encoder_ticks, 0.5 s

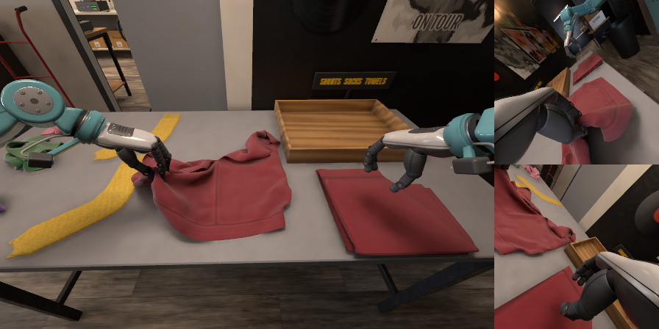R joints 108 78 -84 128 79 -67 33, 473 -288 980, 0 0 -100, 94 33 0, 46, tips 15 16 125, 21 77 126, 4 77 125. L joints 103 64 -88 104 121 -56 -43, 506 208 956, 3 -15 -99, -27 95 -16, 0, tips 16 -39 124, 22 -54 126, 6 -54 126. Torso joints 218. Base. Head 0 43. Camera 189 0 1277, 73 0 -68, 0 -100 0
3277,2938,1097,3503,2947,1282,2428,46,15,16,125,21,77,126,4,77,125,3222,2772,1044,3226,3424,1409,1560,0,16,-39,124,22,-54,126,6,-54,126,218,0,0,2048,2048,2536

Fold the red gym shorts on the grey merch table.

3277,2939,1096,3503,2947,1282,2428,46,15,16,125,21,77,126,4,78,125,3221,2765,1054,3228,3435,1414,1561,0,19,-70,108,19,-34,116,5,-42,119,218,0,0,2048,2048,2536
